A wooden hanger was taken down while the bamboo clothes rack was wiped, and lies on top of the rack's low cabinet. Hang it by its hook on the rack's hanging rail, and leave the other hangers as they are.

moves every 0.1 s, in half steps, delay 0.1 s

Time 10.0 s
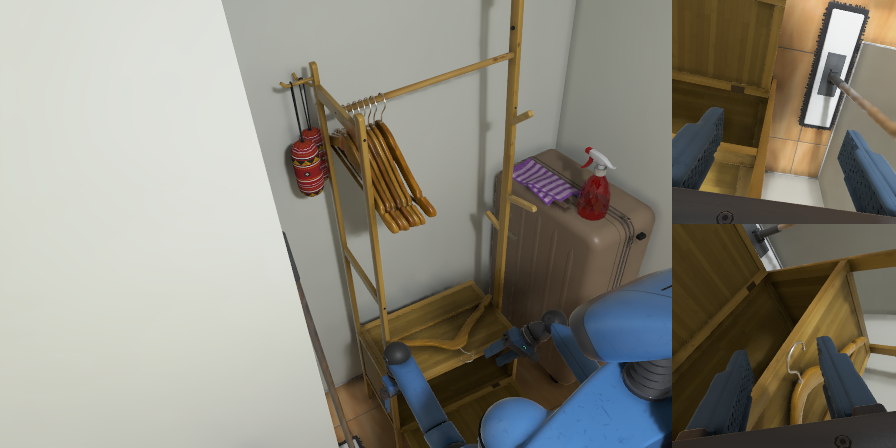C540 R574888520421561498439421503046e640851444 L499886487500600500409500460094e531843415

R505518519493514530490
R505518519493516530500
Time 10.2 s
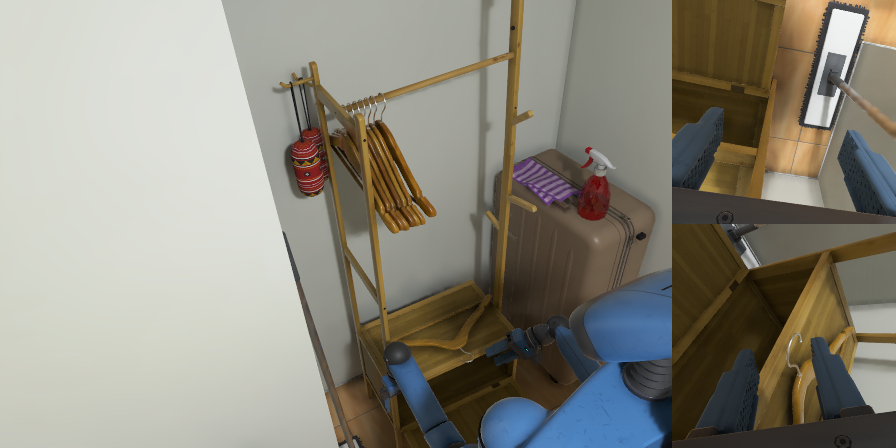C540 R574890522414551500449415508037e641851444 L499886487500600500409500460094e531843415

R503518520493516530493
R497518520493514530500
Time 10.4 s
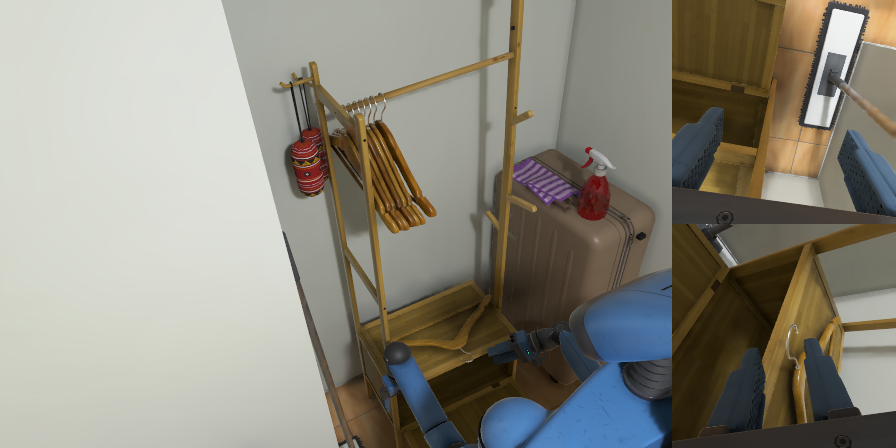C540 R574892525409541505460409514028e642851445 L499886487500600500409500460094e531843415

R491516517493514530500
R484516512494512528500
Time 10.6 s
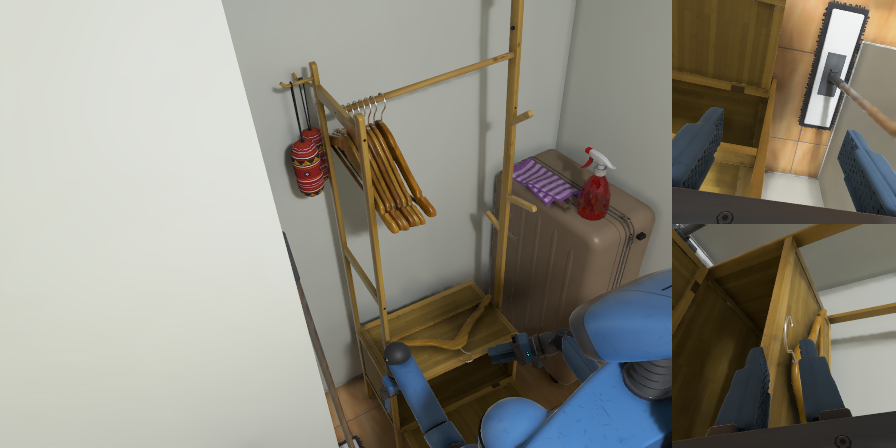C540 R574894527405530509472406518027e642850447 L499886487500600500409500460094e531843415

R477514510494510522500
R480510507497508515500
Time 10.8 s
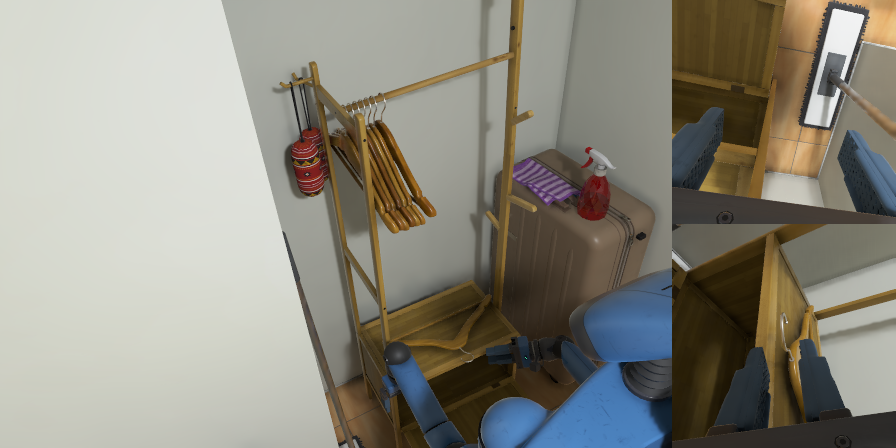C540 R572896528403520512483404521027e642849450 L499886487500600500409500460094e531843415

R485508504497506510500
R493504500499504506500
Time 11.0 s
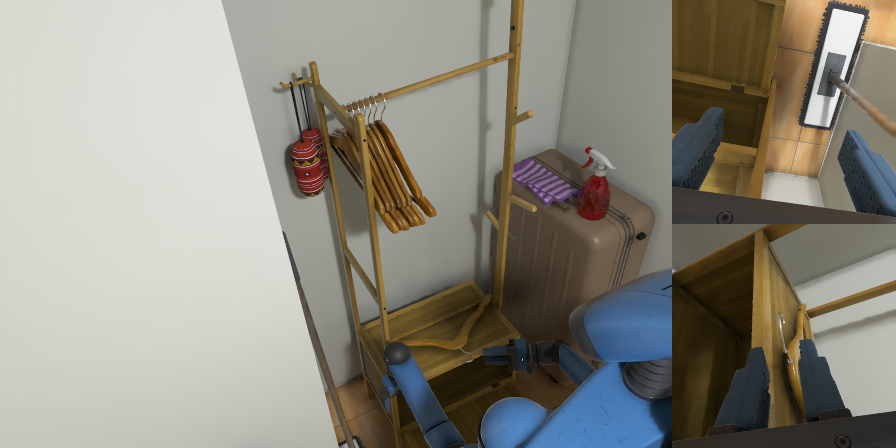C540 R570897529402515515489403523027e641848452 L499886487500600500409500460094e531843415

hold
hold
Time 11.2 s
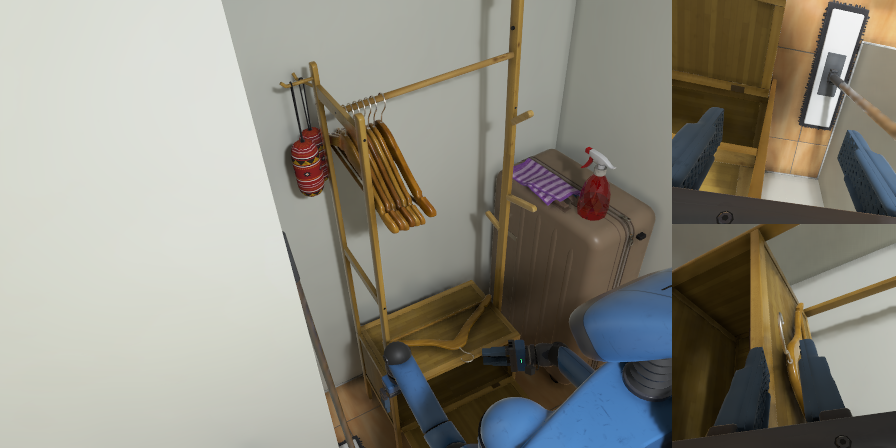C540 R569897529402513516490403523027e640848453 L499886487500600500409500460094e531843415

hold
R487500503
R475502504
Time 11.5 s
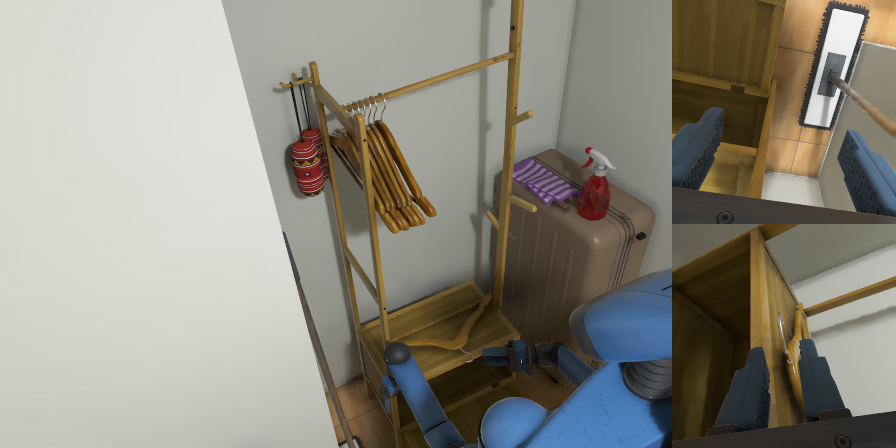C540 R569897529402514516490403523027e640848453 L499886487500600500409500460094e531843415

R471502505
R470504503
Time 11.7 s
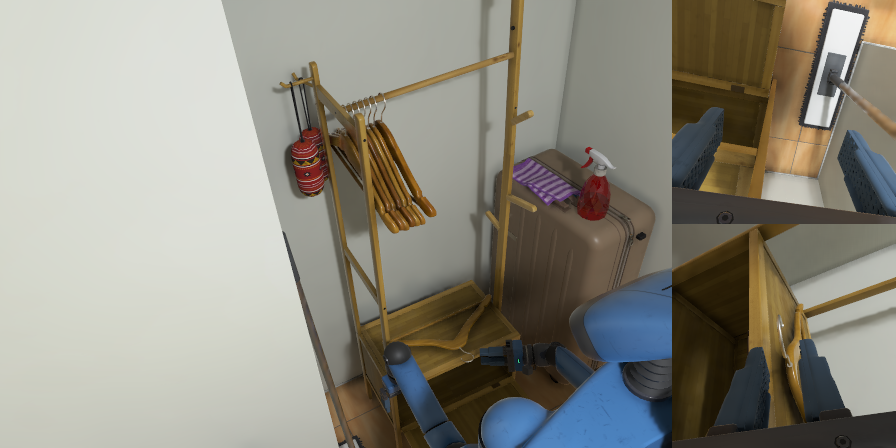C540 R566897530402513516490403523027e639847454 L499886487500600500409500460094e531843415

R474504502497500500500
R480502503
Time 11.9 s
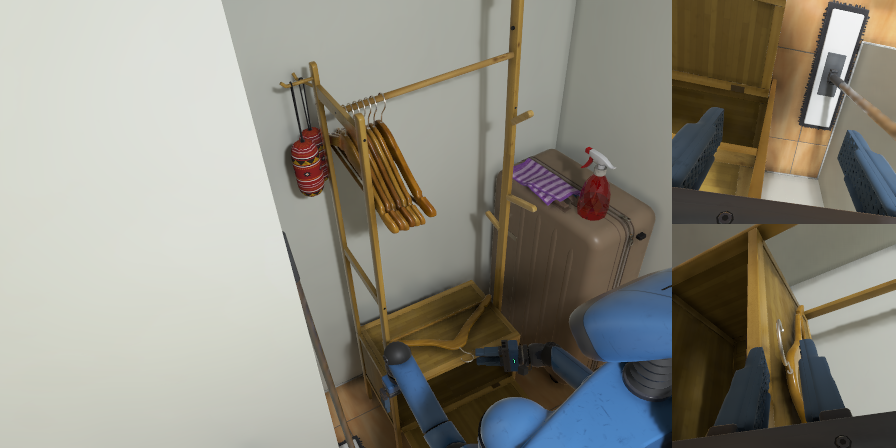C540 R563898530402514516490403523027e637846456 L499886487500600500409500460094e531843415

R490502503500500500500
hold
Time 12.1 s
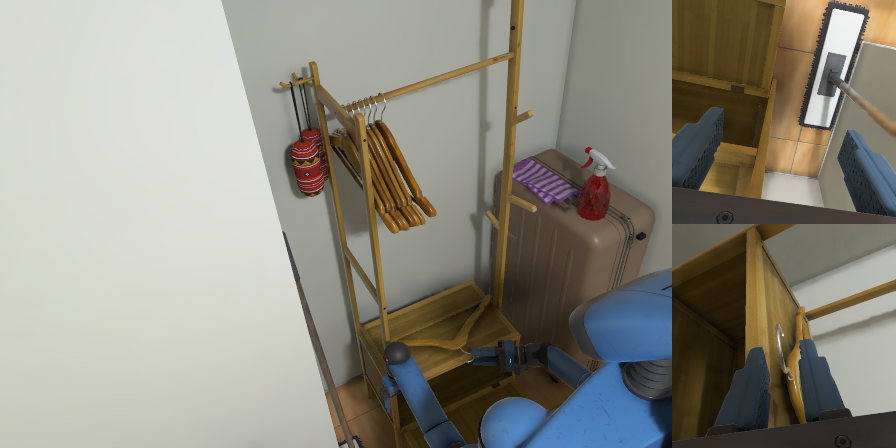C540 R561898530402514516490404524027e636845457 L499886487500600500409500460094e531843415

R500498500
R499498498500500500473
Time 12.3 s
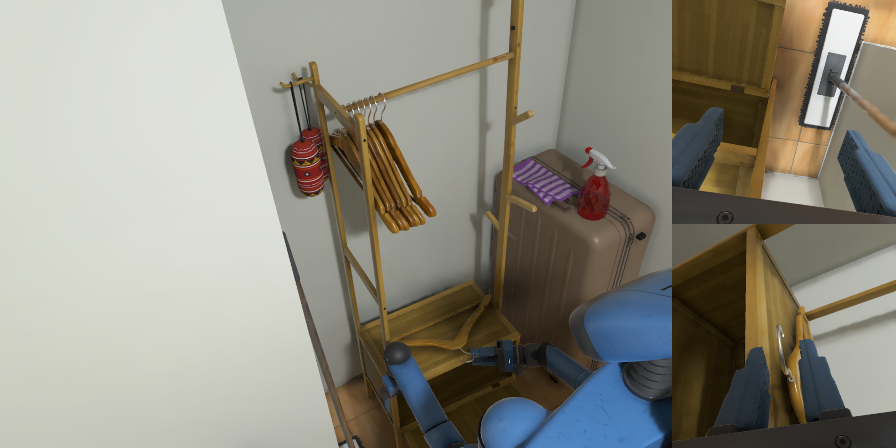C540 R560898531402514516490403524027e636845458 L499886487500600500409500460094e531843415

hold
hold
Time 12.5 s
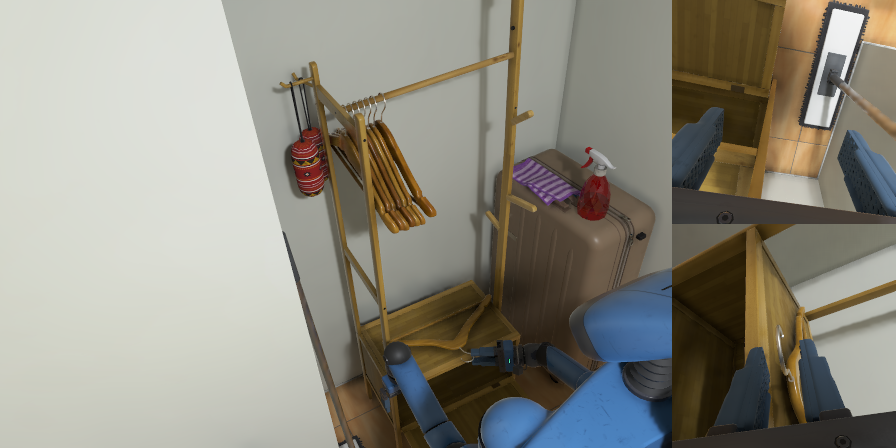C540 R560898530402514516490403524027e636845458 L499886487500600500409500460094e531843415

hold
hold
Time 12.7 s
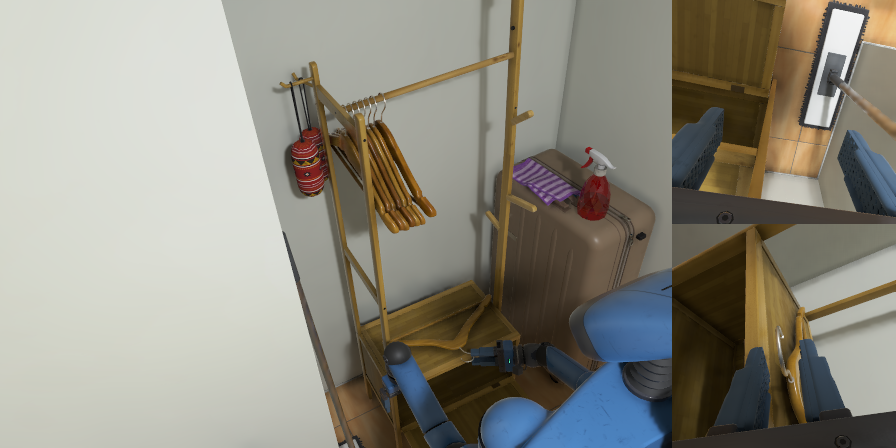C540 R560898530402514516490403524023e636845458 L499886487500600500409500460094e531843415

hold
hold
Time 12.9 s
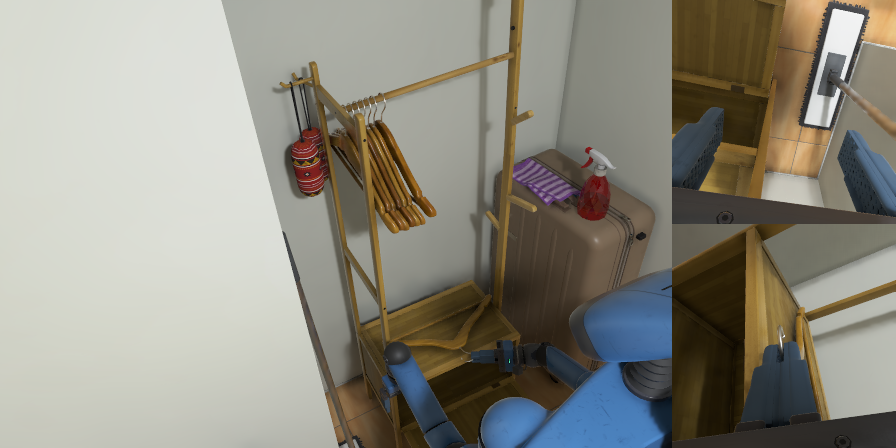C540 R560898530402514516490403524003e636845458 L499886487500600500409500460094e531843415

hold
R489484496
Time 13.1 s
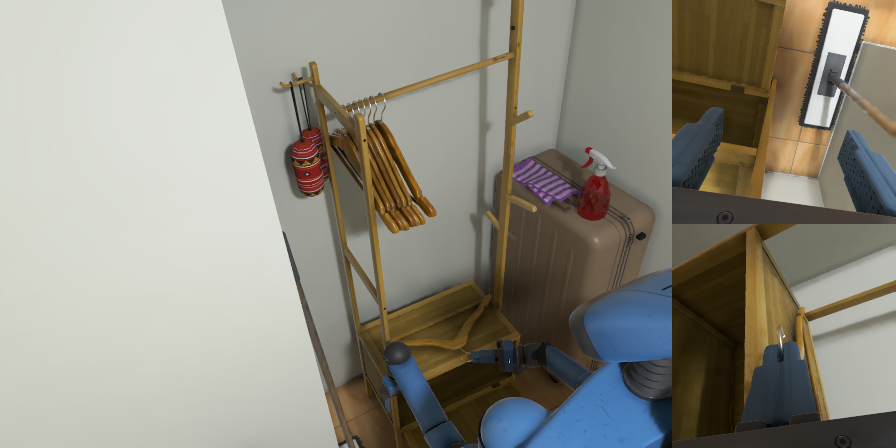C540 R560898530402514516490403524003e636845458 L499886487500600500409500460094e531843415

R474466490
R464452480497498500500
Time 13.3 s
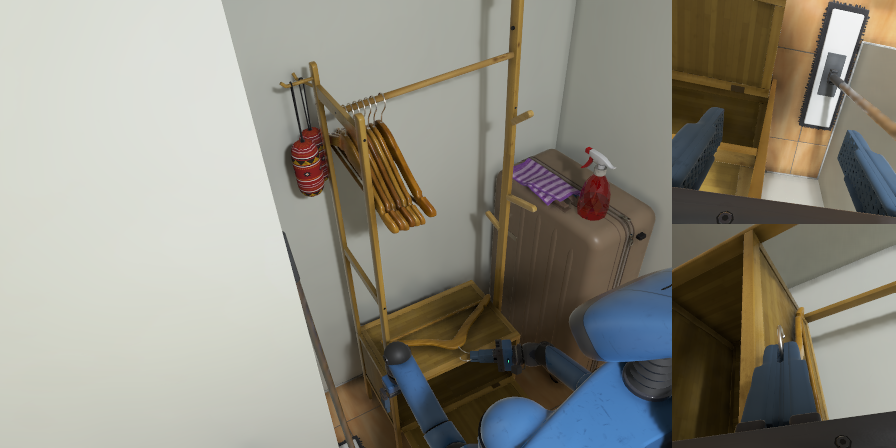C540 R558896530402514516490404525003e636846456 L499886487500600500409500460094e531843415

R461442469490498497500
R463430458481502495500
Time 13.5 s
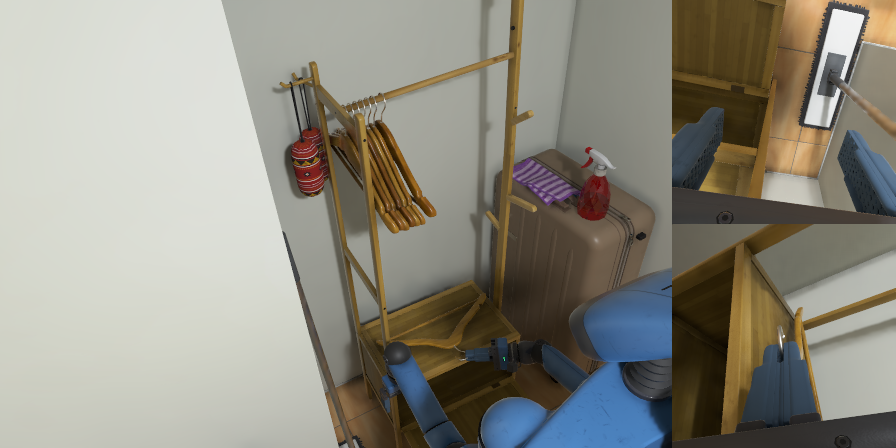C540 R554890527402516515489404527003e636848452 L499886487500600500409500460094e531843415

R466422453472504494500
R474416460470510493500
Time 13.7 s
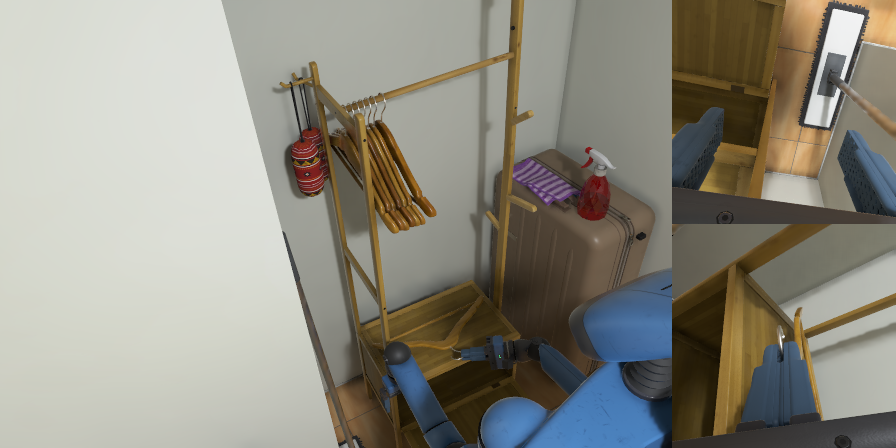C540 R550883522403521514486408536003e637850444 L499886487500600500409500460094e531843415

R482412471472518494500
R488410481474522495500
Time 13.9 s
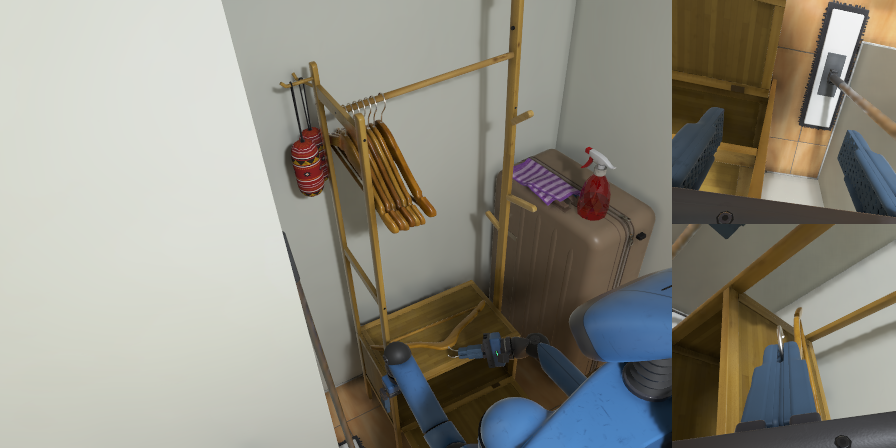C540 R547873518405526517485414548003e638852438 L499886487500600500409500460094e531843415

R491408489473524498500
R496402495474526500500
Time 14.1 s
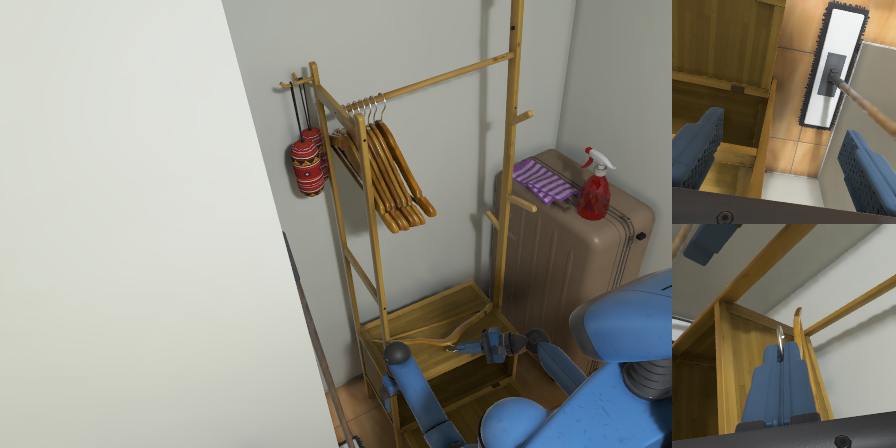C540 R546863516408531523488419558003e639853434 L499886487500600500409500460094e531843415

R500398500476526501500
R502394506477524503500
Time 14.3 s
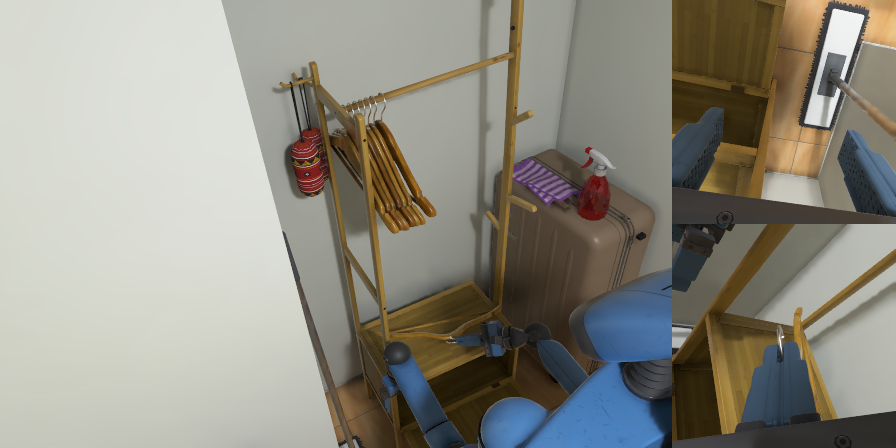C540 R546852516411534529494426567003e639853433 L499886487500600500409500460094e531843415

R503394510480522503500
R505396514480522503500
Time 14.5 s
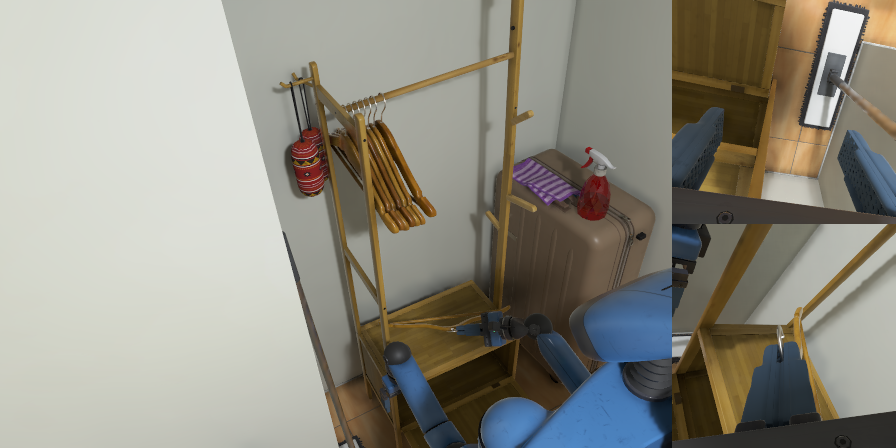C540 R547841517413537534501432574003e637853435 L499886487500600500409500460094e531843415

R509396515480520503500
R512396519482518503500
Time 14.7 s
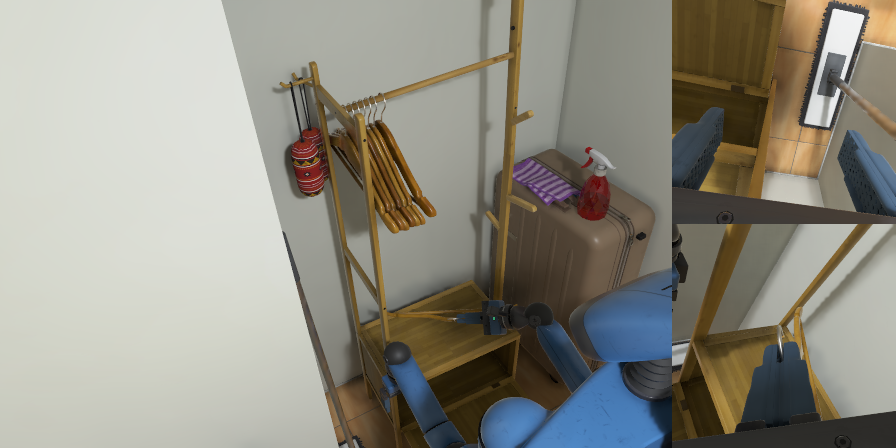C540 R547829518416539538508439579003e634851439 L499886487500600500409500460094e531843415

R511396521484518505500
R510396523484518505500
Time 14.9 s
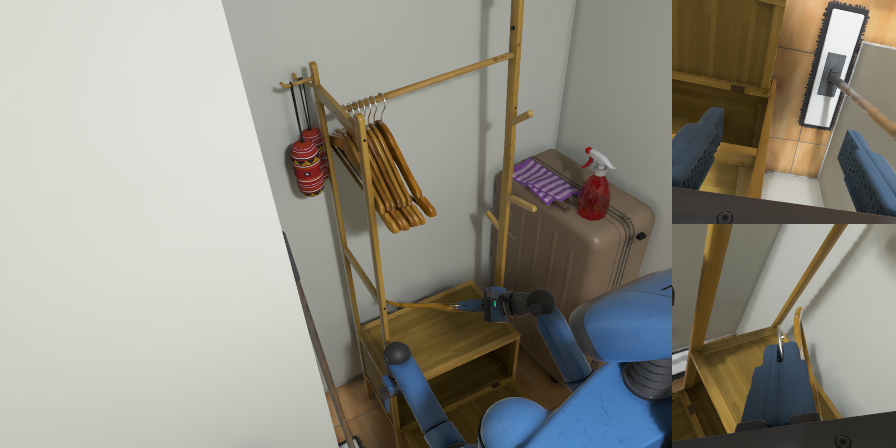C540 R549818521419541541514445582003e630849446 L499886487500600500409500460094e531843415

R511396524484518505500
R514396525486516505500
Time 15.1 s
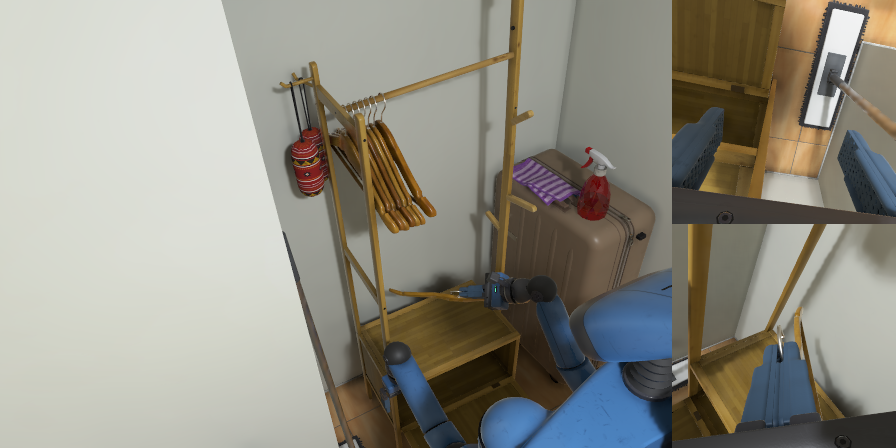C540 R550806523421543544521451585003e625845453 L499886487500600500409500460094e531843415

R514398525488516507500
R514398525488516507500
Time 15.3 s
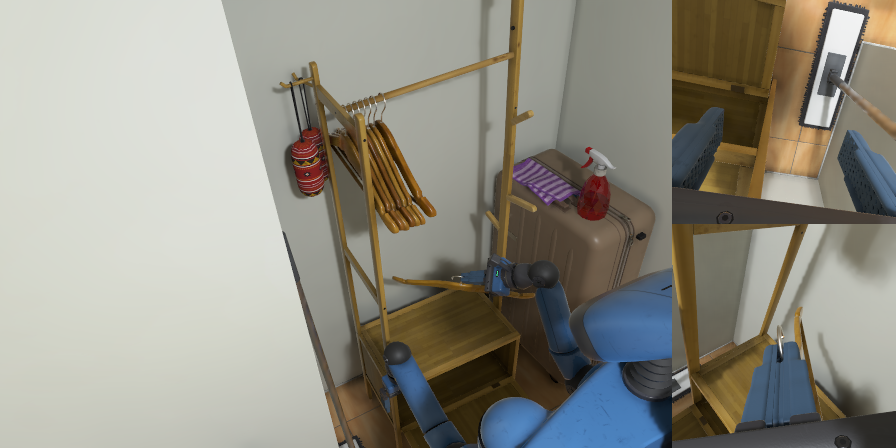C540 R552795526423544547527456586003e620839462 L499886487500600500409500460094e531843415

R514398527488514507500
R515398529489514506500
